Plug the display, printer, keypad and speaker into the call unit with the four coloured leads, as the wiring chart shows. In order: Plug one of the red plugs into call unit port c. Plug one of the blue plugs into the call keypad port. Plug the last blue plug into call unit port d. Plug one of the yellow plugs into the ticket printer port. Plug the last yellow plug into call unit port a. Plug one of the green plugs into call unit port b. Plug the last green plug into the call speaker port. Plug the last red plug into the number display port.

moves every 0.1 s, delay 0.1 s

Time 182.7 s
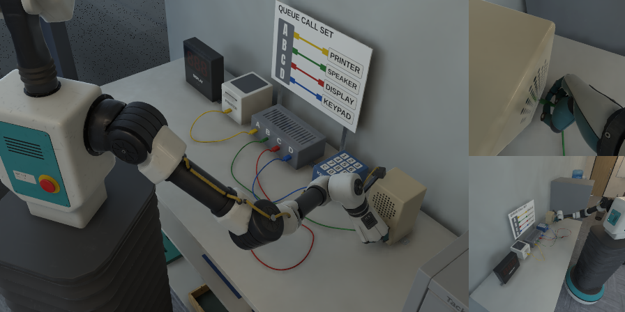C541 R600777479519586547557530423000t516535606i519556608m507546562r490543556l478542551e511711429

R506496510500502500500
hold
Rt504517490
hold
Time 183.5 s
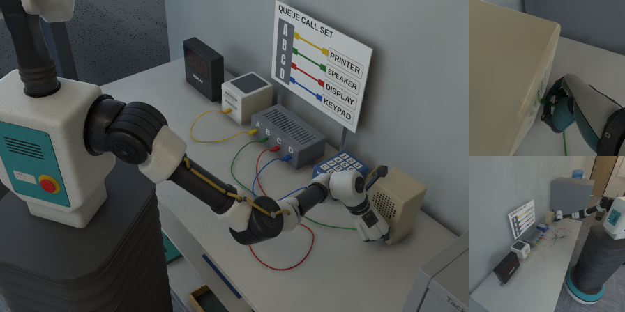C541 R601776480520586546555530422000t515535606i519556609m507546562r490543556l478542551e512712432

R495498499t500495501i500504499
Rt500491501i499511499m500499503r500499502l500499501
Ri499511498m500498507r500500504l500500503
Rt502497500i499508499m500498507r500499504l501498505
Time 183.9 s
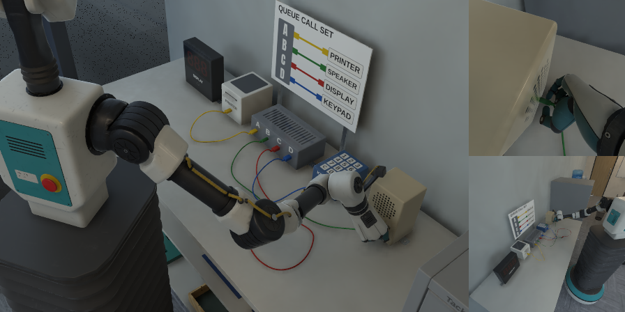C541 R600776480519586547555530422010t515528607i518564608m507545564r490543557l478541552e512712429

Ri500501499m500499507r500497504l500499503
Ri500498500m499500505r500497504l501497504
Rm499500504r500499504
R497495498r500500504l501499503
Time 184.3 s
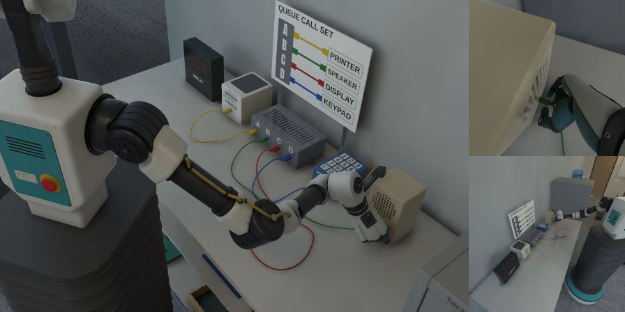C541 R600776479519586547555530422013t517527607i518567607m506543572r490540562l478539557e511712429

R495491494r500500502
R493484490r500500502
R490477486l500501501
R488473488500498500500
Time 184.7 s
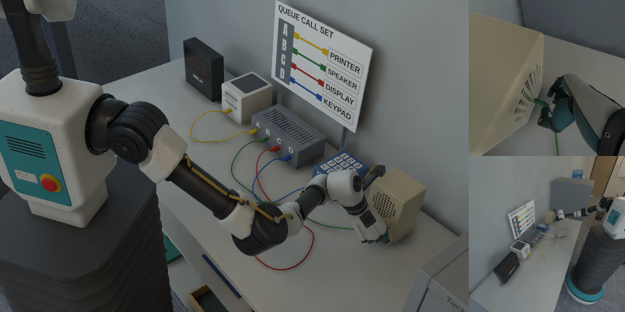C541 R598772476520586546555529422012t517527607i517567607m506543574r490540565l479539559e513709423

R486473495500496499500m500500501
R477478504499490497500
R461487513498480494500
R447497517498474492500
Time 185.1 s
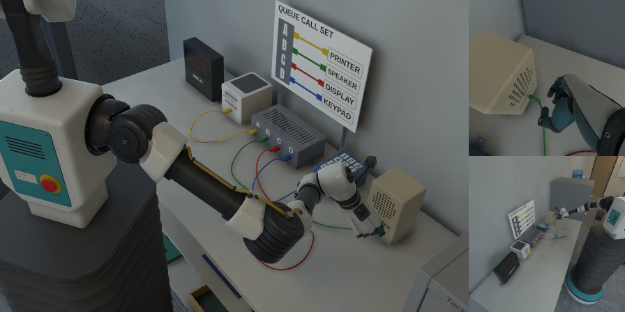C541 R590763475518586547564526428012t517527607i517567607m506543574r490540566l479539560e519694409

R441504517500473492500
R439506516502474493500
R440506513502475494500
R439504512503476494500
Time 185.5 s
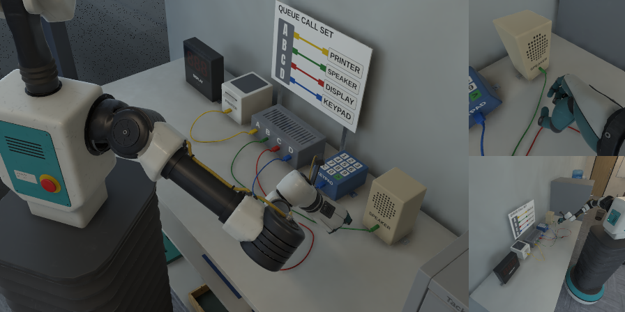C541 R565765482509585553589517457012t517527607i517567607m506543574r490540566l479539560e517687398

R438503510504477494500
R438501508504478494500
R438500506504479494500
R453499505504484496500
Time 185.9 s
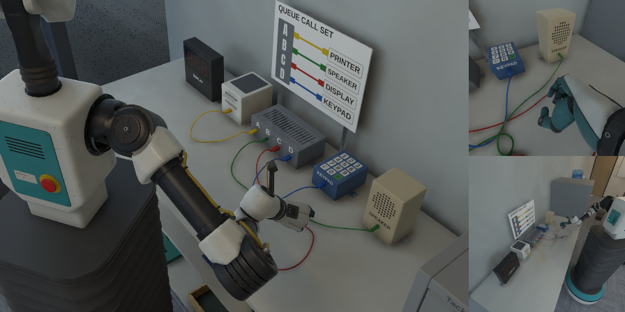C541 R539766486499582558599509489012t517527607i517567607m506543574r490540566l479539560e504695388

R476499503
R494499503501497500500
hold
hold
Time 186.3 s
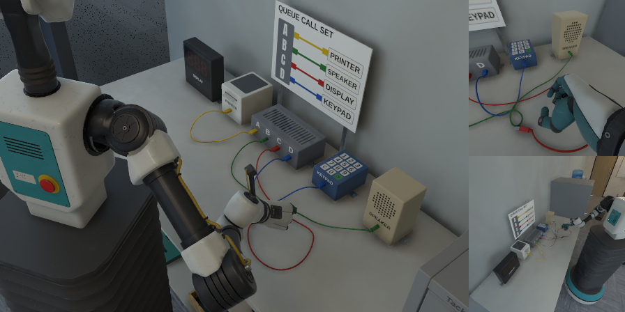C541 R530765487494580560600507501012t517527607i517567607m506543574r490540566l479539560e495700383

Rt500499501i499501503
R499499501t501494508i498509511
Rt500482516i497523517
Rt499469516i497531513
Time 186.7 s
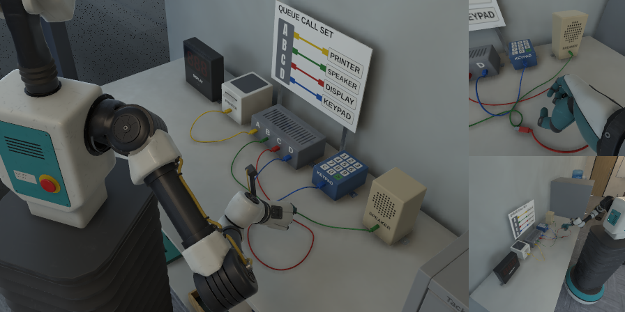C541 R530766487494580560600507501018t518524611i516572615m506543574r490540566l479539560e495699383

Rt498469509i500525506
Rt499478501i501513500
Rt499490498i502507498
Rt499496499i501504499
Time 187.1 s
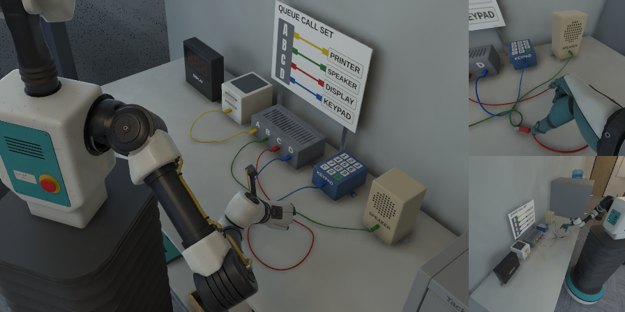C541 R530766487494580560600507501067t516491624i515602625m506543574r490540566l479539560e495699383

Ri500503499
hold
hold
hold
R489497503501497499500t500503501i500495502
